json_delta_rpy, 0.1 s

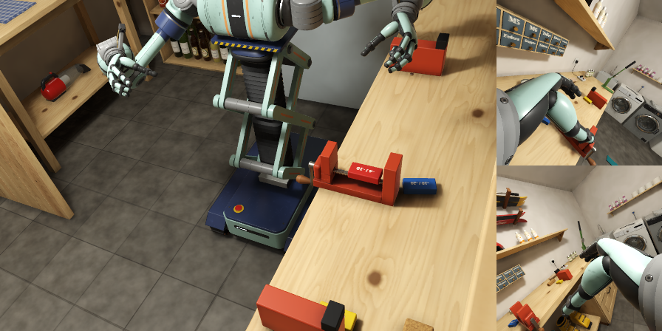R 557 -64 1121, 4 95 -31, 95 6 32, 96, tips 15 -12 123, 21 106 124, 4 106 125, -13 107 122. L 357 542 1153, 74 -49 -46, -60 -80 -10, 81, tips 15 2 124, 24 -92 125, 6 -96 125, -10 -40 66. Camera 1327 793 1794, -58 -42 -70, -45 88 -16

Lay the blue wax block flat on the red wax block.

{"left": {"position": {"x": 6.4, "y": 7.9, "z": -7.9}, "rotation": {"roll": 3.3, "pitch": 2.2, "yaw": -0.9}, "grip": 0.67, "thumb": {"thumb_x": 0.0, "thumb_y": -3.2, "thumb_z": 0.2}, "index": {"index_x": 0.0, "index_y": -2.0, "index_z": -0.2}, "middle": {"middle_x": 0.0, "middle_y": 3.4, "middle_z": 0.0}}}
